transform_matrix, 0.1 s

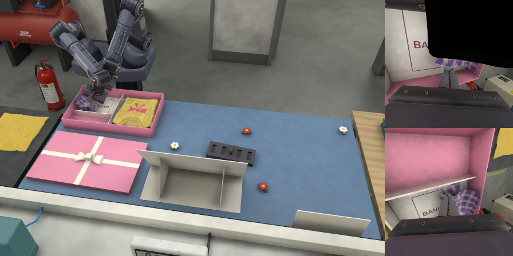R 477 35 55, -10 -45 -89, 1 -89 45, 2. L 367 36 54, -5 -46 -89, 1 -89 46, 2. Base. Camera 1769 788 1213, -72 -12 -69, -17 99 0
right matrix: 0.995 0.015 -0.101 0.477 -0.032 -0.894 -0.446 0.035 -0.097 0.447 -0.889 0.055; gripper: 0.002
left matrix: 0.999 0.009 -0.047 0.367 -0.014 -0.889 -0.457 0.036 -0.045 0.457 -0.888 0.054; gripper: 0.002
base: 0.000 0.000 0.000

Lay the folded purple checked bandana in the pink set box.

right matrix: 0.995 0.022 -0.096 0.476 -0.024 -0.890 -0.455 0.046 -0.096 0.455 -0.885 0.044; gripper: 0.000
left matrix: 0.999 0.008 -0.046 0.366 -0.014 -0.885 -0.465 0.046 -0.045 0.466 -0.884 0.042; gripper: 0.000
